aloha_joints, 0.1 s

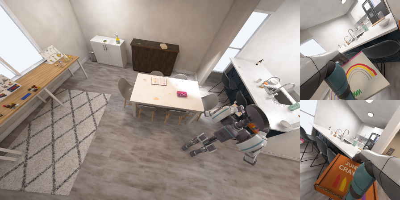R joints 35 27 -21 115 13 -75 38, 733 -176 287, 33 13 -94, 94 -9 32, 119, tips 21 -20 148, 31 136 149, 6 135 153. L joints 36 20 -24 114 -4 -84 30, 734 171 285, 32 14 -94, -94 -8 -33, 119, tips 22 26 145, 31 -138 149, 7 -138 153. Torso joints 555. Base. Camera -1164 86 1660, 33 51 -79, 89 -45 8
[0.634, 0.344, -0.414, 1.988, -0.073, -1.460, 0.518, 1.00, 0.022, 0.026, 0.145, 0.031, -0.138, 0.149, 0.007, -0.138, 0.153, 0.610, 0.464, -0.367, 2.000, 0.219, -1.302, 0.657, 1.00, 0.021, -0.020, 0.148, 0.031, 0.136, 0.149, 0.006, 0.135, 0.153, 0.555, 0.000, 0.000, 0.000]

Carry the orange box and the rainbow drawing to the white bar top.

[0.635, 0.343, -0.414, 1.985, -0.073, -1.460, 0.517, 1.00, 0.020, 0.017, 0.147, 0.030, -0.123, 0.153, 0.006, -0.124, 0.154, 0.611, 0.464, -0.367, 1.997, 0.220, -1.302, 0.656, 1.00, 0.019, -0.009, 0.150, 0.031, 0.123, 0.153, 0.006, 0.123, 0.155, 0.555, 0.023, 0.003, -0.006]
